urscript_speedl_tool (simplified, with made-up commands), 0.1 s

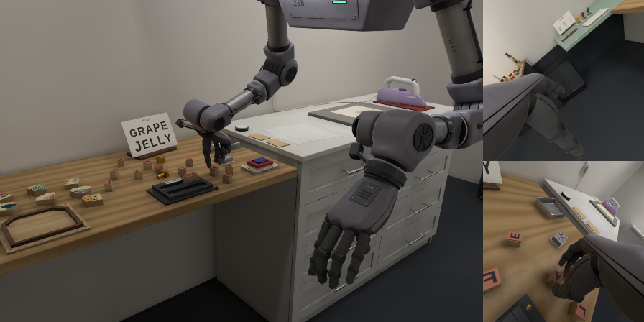R -90 494 1324, 0 100 0, 50 0 87, 36, tips 15 21 124, 23 72 125, 5 72 125, -11 40 66, -27 38 59. L 168 377 570, 0 100 0, 79 0 61, 96, tips 15 12 123, 26 -105 124, 5 -106 125, -16 -106 122, -40 -102 103. Base. Camera 544, 0 35 94, 100 -1 0

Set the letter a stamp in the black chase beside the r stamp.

right: speedl(in_tool([-0.001, 0.000, 0.035, 0.00, 0.00, 0.00]), a=5)
right: rq_move(161)
right: set_thumb([0.000, 0.016, 0.000])
right: set_index([0.000, -0.010, 0.000])
right: set_middle([0.000, -0.020, 0.000])
right: set_ring([0.000, 0.000, 0.000])
right: set_little([0.000, 0.000, 0.000])
left: speedl(in_tool([0.000, 0.000, 0.000, 0.00, 0.00, 0.00]), a=5)
left: rq_move(0)
left: set_thumb([0.000, 0.000, 0.000])
left: set_index([0.000, 0.000, 0.000])
left: set_middle([0.000, 0.000, 0.000])
left: set_ring([0.000, 0.000, 0.000])
left: set_little([0.000, 0.000, 0.000])
set_base([0.000, 0.000, 0.00])
